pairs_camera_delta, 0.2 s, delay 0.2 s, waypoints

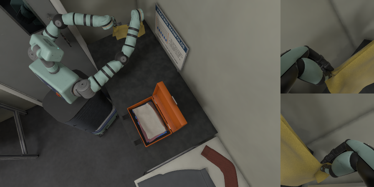R -6 -541 1295, 23 24 94, -17 -94 29, 0, tips 10 37 103, 16 47 106, 3 46 105. L -183 -508 1299, 23 24 94, 19 94 -29, 0, tips 8 -40 101, 17 -46 104, 3 -53 104. Base. Camera 1319, -7 -33 -94

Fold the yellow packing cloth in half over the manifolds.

R: position x=+2 y=-1 z=+2 rotation rx=-0.4 ry=+0.2 rz=-0.1 thumb thumb_x=+4 thumb_y=+10 thumb_z=-4 index index_x=+1 index_y=-10 index_z=-4 middle middle_x=+1 middle_y=-5 middle_z=-2 | L: position x=+1 y=+0 z=+0 rotation rx=-0.7 ry=-0.2 rz=+0.3 thumb thumb_x=+9 thumb_y=-19 thumb_z=-10 index index_x=+0 index_y=+16 index_z=-8 middle middle_x=+1 middle_y=+6 middle_z=-2 | base forward=+0 left=+0 turn_left=+0.0
